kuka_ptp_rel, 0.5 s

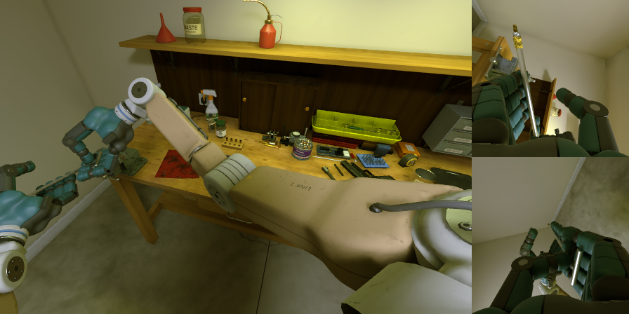R joints 61 -2 57 60 -84 127, 663 163 343, 5 85 -52, -12 -51 -85, 0, tips 0 23 153, 43 36 184, 14 36 184, -14 36 184, -43 36 184. L joints 7 13 110 9 -25 -159, 675 267 312, 100 -9 2, 1 29 96, 54, tips 0 26 180, 43 -54 186, 14 -54 186, -14 -54 186, -43 -54 186. Torso joints 687. Camera 97 -36 694, 67 -36 -65, -46 -89 1

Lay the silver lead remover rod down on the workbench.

R: PTP_REL {A1 -7.58, A2 7.53, A3 14.02, A4 4.19, A5 -5.23, A6 4.69}
R: SET_thumb({thumb_x 0.0, thumb_y -1.5, thumb_z 1.1})
L: PTP_REL {A1 -8.04, A2 -1.25, A3 3.14, A4 4.09, A5 4.57, A6 -5.36}
L: GRIP(76.3)
L: SET_thumb({thumb_x 0.0, thumb_y 1.1, thumb_z 0.4})
L: SET_index({index_x 0.0, index_y -15.9, index_z -0.9})
L: SET_middle({middle_x 0.0, middle_y -15.9, middle_z -0.9})
L: SET_ring({ring_x 0.0, ring_y -15.9, ring_z -0.9})
L: SET_little({little_x 0.0, little_y -15.9, little_z -0.9})
